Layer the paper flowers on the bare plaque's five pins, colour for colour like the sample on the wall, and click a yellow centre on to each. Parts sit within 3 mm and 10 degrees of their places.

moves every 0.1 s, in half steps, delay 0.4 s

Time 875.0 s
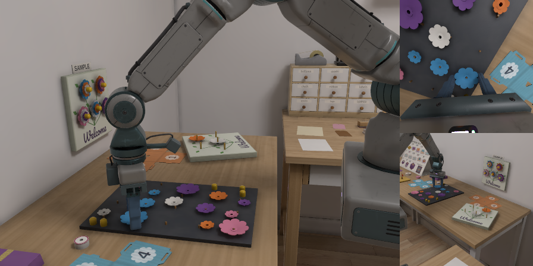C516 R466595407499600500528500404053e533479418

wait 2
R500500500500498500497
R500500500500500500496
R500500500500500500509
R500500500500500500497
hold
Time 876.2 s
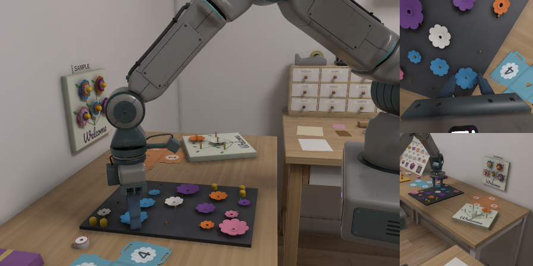C516 R466595407500600500529500404049e533479418

hold
R500500500500500500496
R500500500500500500509
R502500501500500500497
R502500501500500500496
R500500500500500500509
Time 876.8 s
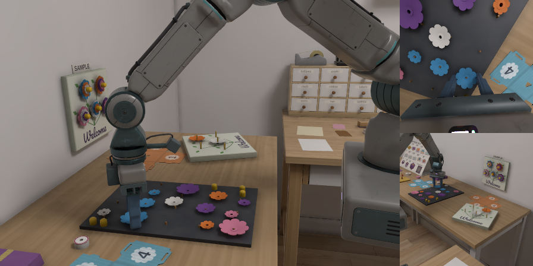C516 R466595407500600500529500404046e533479418

R500500500500500500497
hold
R500500500500500500509
hold
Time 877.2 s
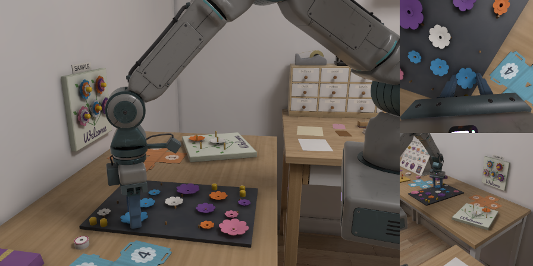C516 R466595407500600500529500404045e533479418

R500500500500500500497
R500500500500500500509
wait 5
R500496500
R500492500
R502484501
R502478504
R505468515500506500500
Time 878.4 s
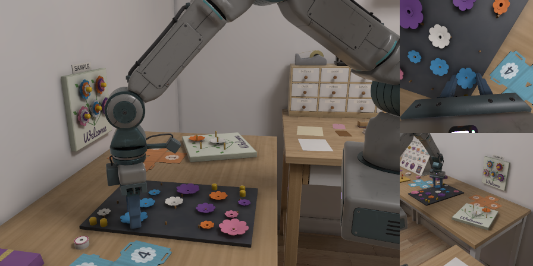C516 R466595407500600500529500404045e533479418

R511460533498512499500
R522460564498516499500
R531468593500518500500
R537476608500518500500
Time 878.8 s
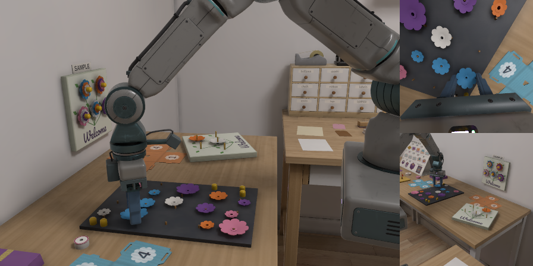C516 R466591407500600500529500404045e535476418

R539480612500518500500
R537486613500518500500
R539490612501516498500
R539492612501516498500
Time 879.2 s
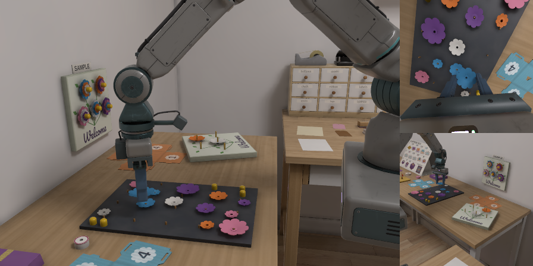C516 R471584421500600500517500402045e540468426

R539494612500516500500
R539496615500516500500
R539498615500516500500
R539498612501516498500
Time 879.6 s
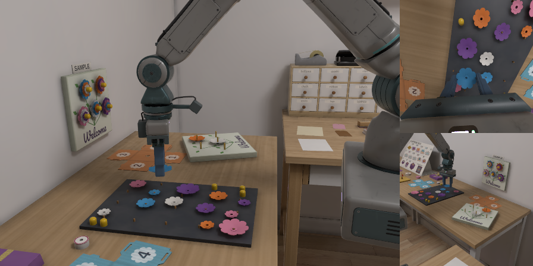C516 R479581444500600500506500400045e545464436

R539500612501516498500
R539502612500516500500
R537504613500516500500
R539506612500514500500
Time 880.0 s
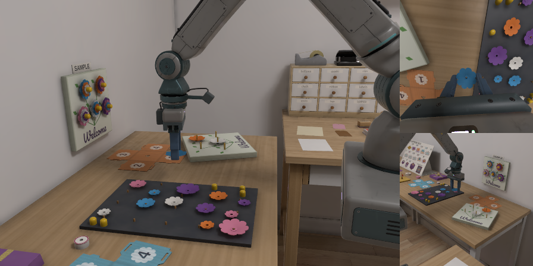C516 R487580467500600500494500400045e549463447

R538510606500514500500
R531514590500512500500
R522516569503508500500
R513514540
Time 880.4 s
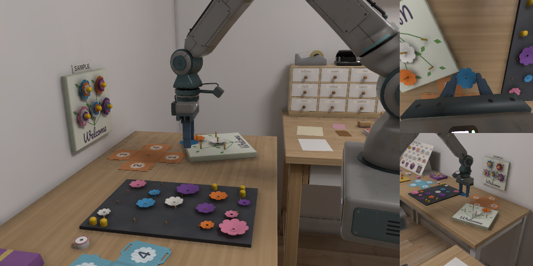C516 R494581490500600500483500401045e551464458

R507510519
R503504505500500500500
R500502500
hold
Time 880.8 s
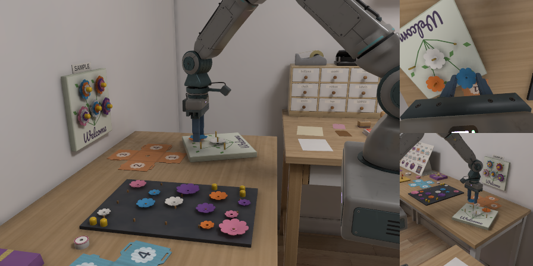C516 R500584507500600500476500403045e552467465

hold
hold
hold
hold
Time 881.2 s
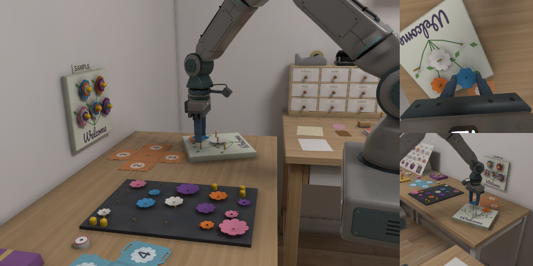C516 R501585508500600500476500403045e552468466

R500502500
R501506498
R501508498
R500506500
R500504500
R500504500
R500504500
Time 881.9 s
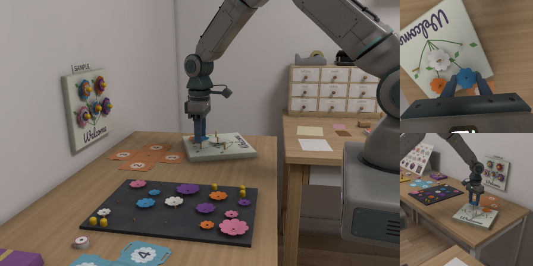C516 R501586508500600500476500403045e551468466

R500506500
hold
hold
hold
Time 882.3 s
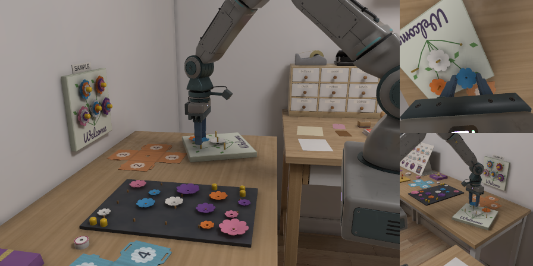C516 R501586508500600500476501403045e551469466

R501504498
R500510500
R500516500
R498518499
R501516498
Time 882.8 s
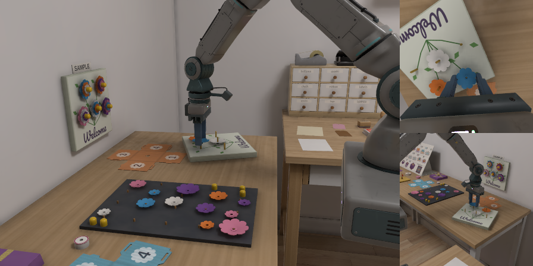C516 R501587508500600501476501403045e551469467

R500512500499500502514
R500508500
hold
hold
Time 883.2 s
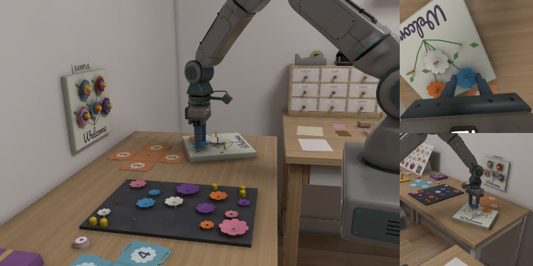C516 R501591508500600500476501403045e550471467

R500498500
hold
hold
hold
R500488500e499496489
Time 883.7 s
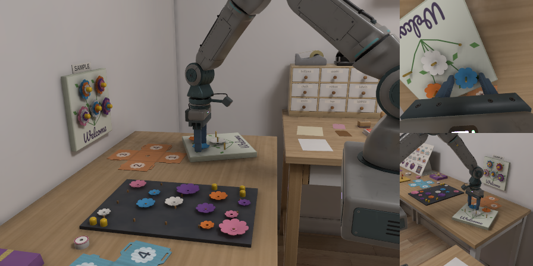C516 R501591508500600500476500403059e550471468

R501476496500502500500e503488484
R503466479500506500500
R506468456500508500500
R508472426500510500500
R512478403500512500500
R514482391500512500500
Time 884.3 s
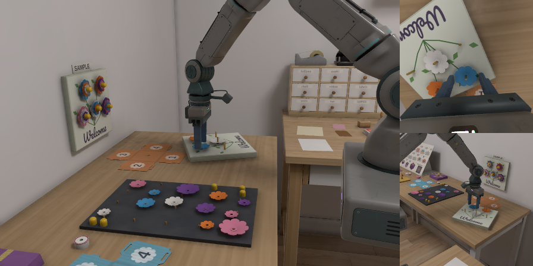C516 R501587507500600500474500403059e551469465

R515488390498510499500
R514490388498510499500
R514494388498510499500
R514494388500510500500
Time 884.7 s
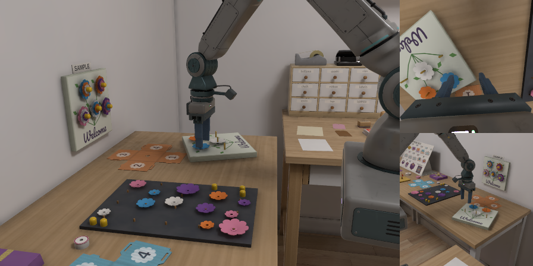C516 R503583489499600500467500406059e554461454

R514496388500510500500
R514498388500510500500
R514500388498510499500
R514500388498510499500
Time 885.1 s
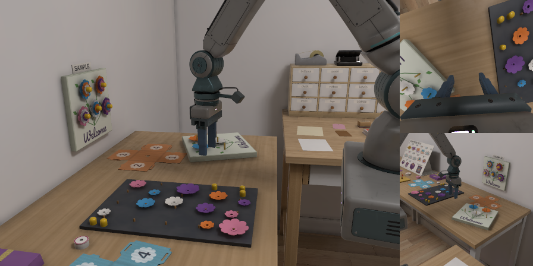C516 R506581466500600500460500408059e558455441

R515502387497510500500
R515504387499508502500
R514506388500508500500
R514508388500508500500
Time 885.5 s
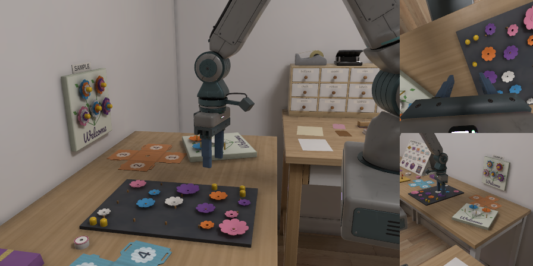C516 R509581444500600500453500412059e561452430

R514510388498510499500
R514512391497510500500
R512516397497508500500
R510520414500506500500
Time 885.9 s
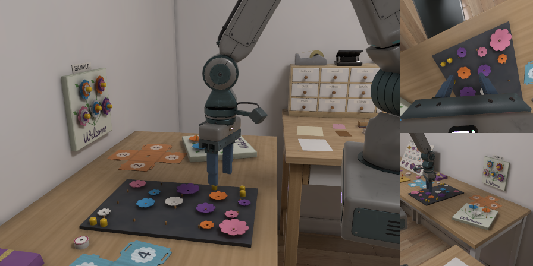C516 R512582421500600501448500415059e563451419

R509522437500504500500
R506518465
R502512486
hold
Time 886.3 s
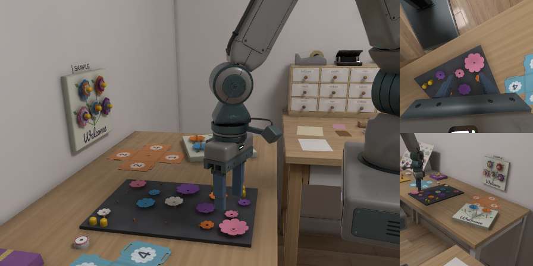C516 R515585400500600500443500418059e564453408

hold
R500500500
hold
hold
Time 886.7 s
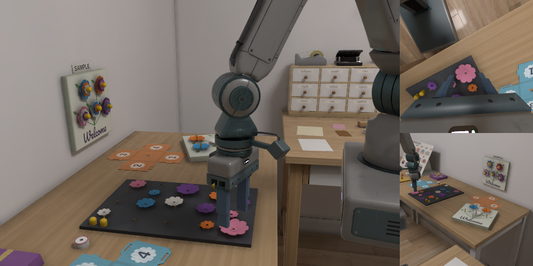C516 R516588395500600500442500418059e562455405

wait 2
R500512503
R502524504
R502530504
R502524501
R500518500
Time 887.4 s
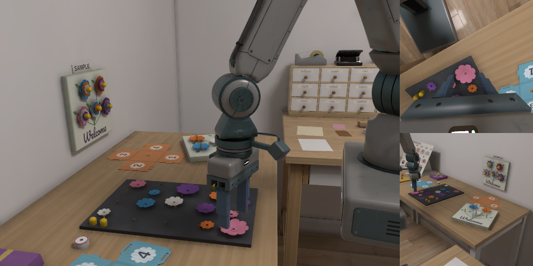C516 R516588395500600500442500418059e562455405

R500512500
hold
hold
R500500500
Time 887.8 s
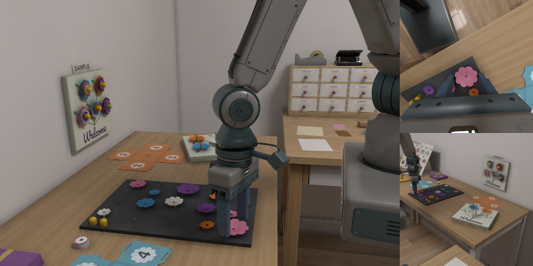C516 R516593396500600500442500418059e558458404

R500500500500500500497
R500500500500500500496
hold
R500500500500500500497
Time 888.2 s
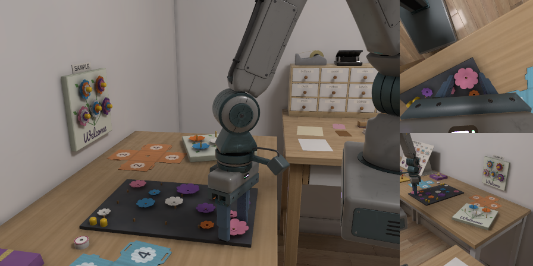C516 R516595396500600500442500418059e557458404

hold
hold
hold
hold
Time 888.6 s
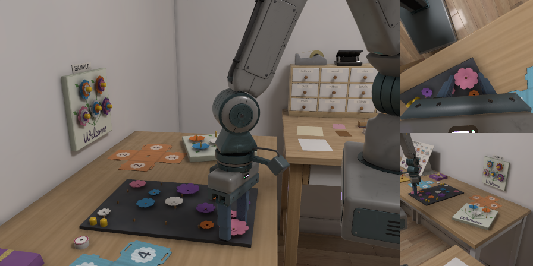C516 R516595396500600500442500418053e557458404

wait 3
R500496500
R500492500
R500484500
R502476504
R502466520500504500500
R500460540500510500500
R501462572500514500500
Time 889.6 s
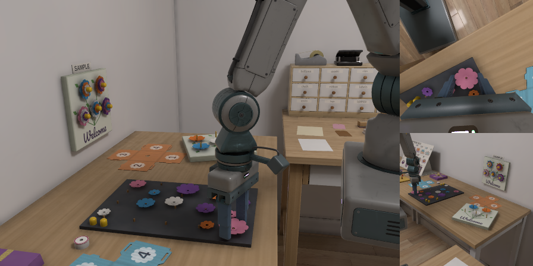C516 R516594396500600500442500418052e558457404

R503470598500514500500
R506476616500514500500
R505482620500514500500
R505488620500514500500
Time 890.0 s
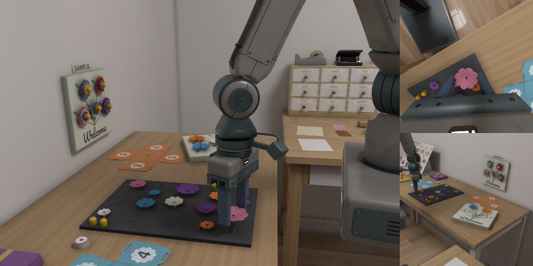C516 R516588400500600500440500420052e562454407

R504490622501512498500
R504492622501512498500
R502494620500512500500
R505496620500512500500
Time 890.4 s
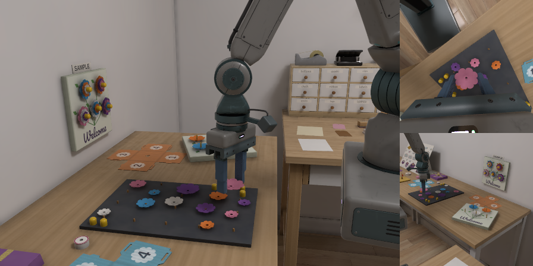C516 R517582424500600500431499427052e566450421

R507498621503512500500
R505500620503512500500
R504502619500512500500e482516545
R504502622500512500500e481518550
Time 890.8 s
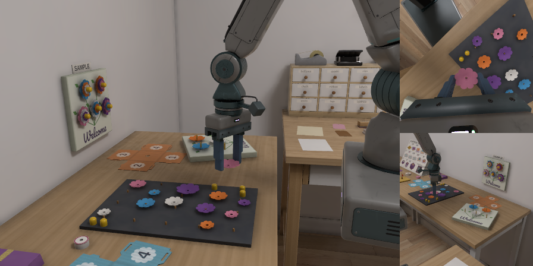C516 R518581449500600499425499434052e565450432

R504504622502512501500
R507506619503512500500
R505510615500510500500
R503514595500508500500
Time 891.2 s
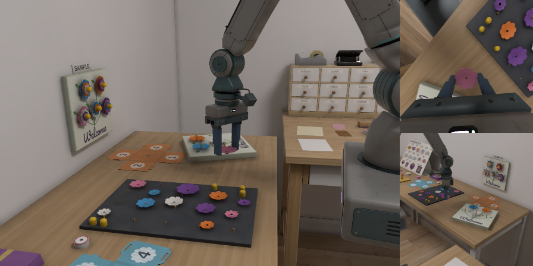C516 R519581473500600499420500440052e562453442

R502516575500506500500
R502512544
R500510521
hold
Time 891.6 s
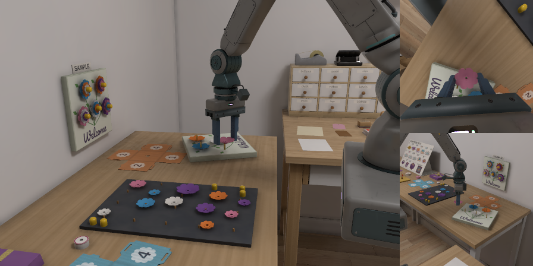C516 R519582497500600499416500446052e558458455

hold
hold
hold
hold
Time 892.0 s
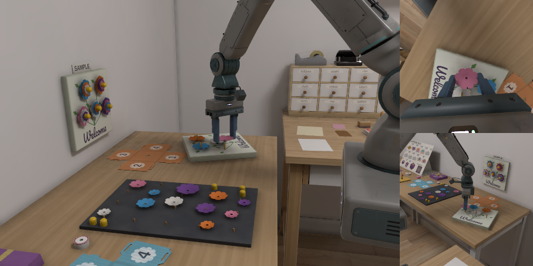C516 R520585505500600499414500448052e556461459

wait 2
R500502500
R500504500
R500506500
R500506500
R500506500
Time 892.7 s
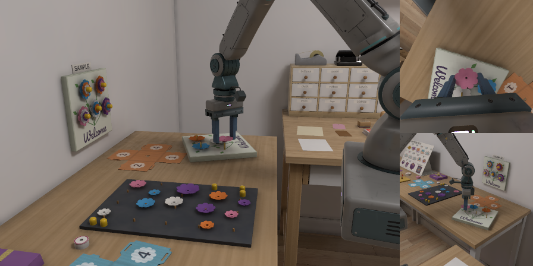C516 R520585505500600500415500448052e556461458

R500506500
hold
R500504500
hold
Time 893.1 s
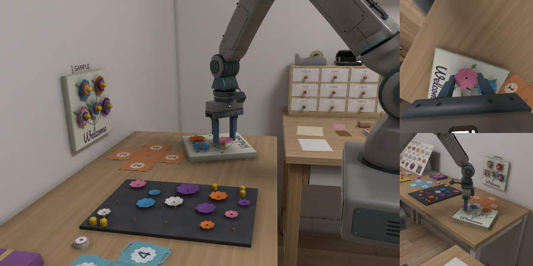C516 R519586505500600500415500448052e556462459

hold
hold
R500504500
R500510500
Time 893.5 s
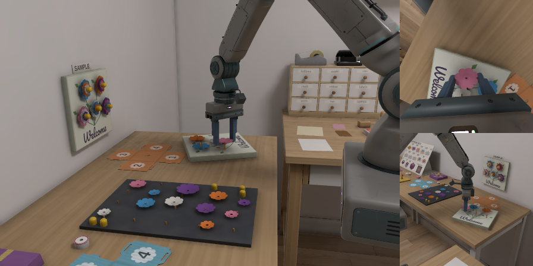C516 R520587505500600500415500448052e555462459

R500516500
R500518500
R500516500
R500512500500502500506
R500508500
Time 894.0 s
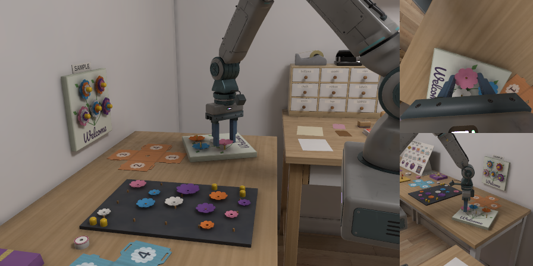C516 R520588505500600500415500448052e554463460

hold
hold
hold
hold
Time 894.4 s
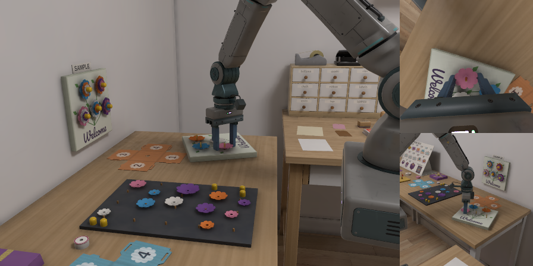C516 R520591505500600500414500449058e553464461

R500486500
R498472496
R491462477500506500500
R482462450500514500500
R468466423500518500500
R461474404500520500500
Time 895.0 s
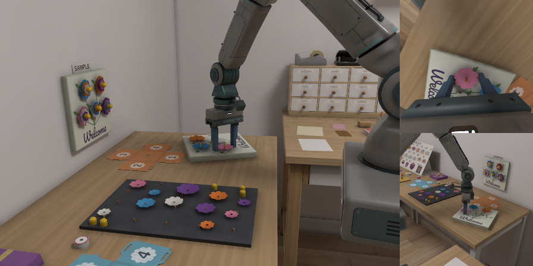C516 R519590505500600500414500449058e554463460

R458484393500520500500
R456490391500520500500
R456496391500518500500
R456500391499518502500
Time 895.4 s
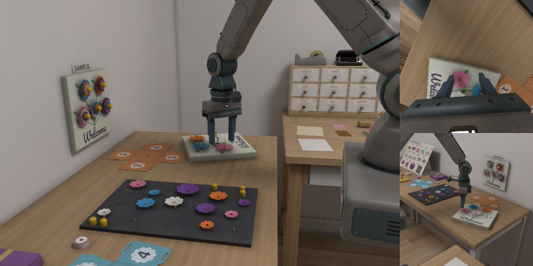C516 R515583494500600500410500457058e555458449

R456502391499518502500
R456506391498518499500
R455514393498516499500
R458520398500516500500
